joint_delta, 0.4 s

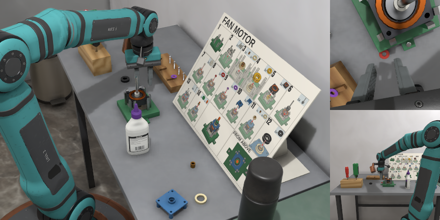R joints -18 -14 125 0 70 -44, 468 133 55, 0 0 -100, -88 47 0, 30. Camera -248 -828 889, 50 60 -62, 77 -64 0

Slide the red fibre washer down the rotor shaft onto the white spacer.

R500507516500477360500
